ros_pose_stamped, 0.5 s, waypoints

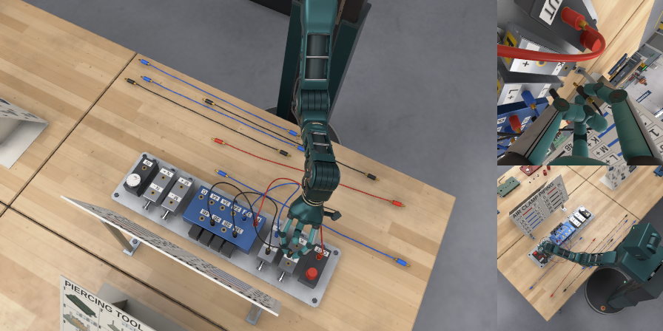R 642 227 119, 78 4 -63, 62 10 78, 21, tips 0 29 106, 14 8 153, -9 5 151. Base. Camera 975 245 1233, -40 -19 -90, -46 89 2
pose: {position: {x: 0.6424, y: 0.2269, z: 0.1188}, orientation: {x: 0.598, y: 0.674, z: 0.305, w: 0.307}}
gripper: {position: 0.0206}
thumb: {thumb_x: 0.0000, thumb_y: 0.0292, thumb_z: 0.1065}
index: {index_x: 0.0140, index_y: 0.0081, index_z: 0.1534}
middle: {middle_x: -0.0091, middle_y: 0.0053, middle_z: 0.1513}
base: {forward: 0.0000, left: 0.0000, turn_left: 0.000}

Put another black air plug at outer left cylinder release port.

pose: {position: {x: 0.6499, y: 0.2330, z: 0.0929}, orientation: {x: 0.613, y: 0.671, z: 0.300, w: 0.289}}
gripper: {position: 0.0057}
thumb: {thumb_x: 0.0000, thumb_y: 0.0291, thumb_z: 0.1066}
index: {index_x: -0.0030, index_y: -0.0019, index_z: 0.1435}
middle: {middle_x: 0.0029, middle_y: -0.0017, middle_z: 0.1443}
